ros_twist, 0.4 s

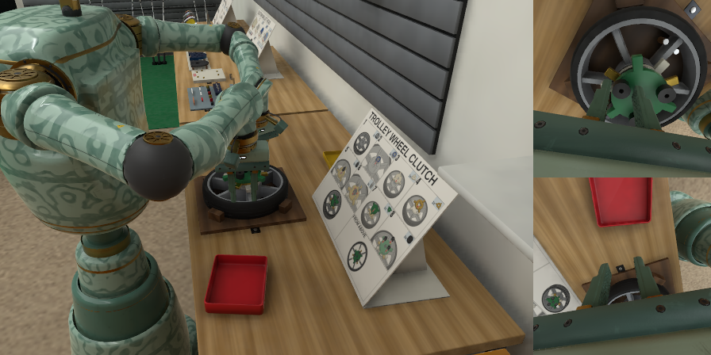R 400 -121 162, 0 1 -100, -99 -13 0, 33. L 410 131 103, 0 0 -100, -78 -63 0, 30. Base. Camera 501 -909 679, -5 86 -51, 100 6 -1

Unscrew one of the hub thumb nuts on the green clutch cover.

right_twist: {linear: {x: 0.000, y: 0.000, z: 0.000}, angular: {x: 0.00, y: 0.00, z: 0.00}}
right_gripper: {position: 0.033}
left_twist: {linear: {x: 0.000, y: -0.001, z: -0.001}, angular: {x: -0.02, y: -0.01, z: -0.63}}
left_gripper: {position: 0.000}
cmd_vel: {linear: {x: 0.000, y: 0.000}, angular: {z: 0.000}}
